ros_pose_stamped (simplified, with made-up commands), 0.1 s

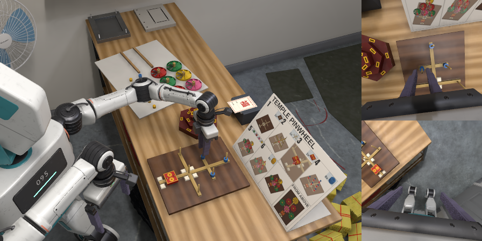R 372 32 236, 0 0 -100, 0 -100 0, 128. L 479 477 80, 0 0 -100, 74 -67 0, 30. Base. Camera 782 -336 1160, -31 62 -73, 90 44 0
right_pose: {position: {x: 0.3716, y: 0.0319, z: 0.2359}, orientation: {x: 1.000, y: 0.000, z: 0.000, w: 0.000}}
right_gripper: {position: 0.1280}
left_pose: {position: {x: 0.4794, y: 0.4775, z: 0.0801}, orientation: {x: -0.915, y: -0.404, z: 0.000, w: 0.000}}
left_gripper: {position: 0.0299}
base: {forward: 0.0000, left: 0.0000, turn_left: 0.000}

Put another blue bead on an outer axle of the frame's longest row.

left_pose: {position: {x: 0.4634, y: 0.4882, z: 0.1166}, orientation: {x: -0.915, y: -0.403, z: 0.001, w: 0.001}}
left_gripper: {position: 0.0329}
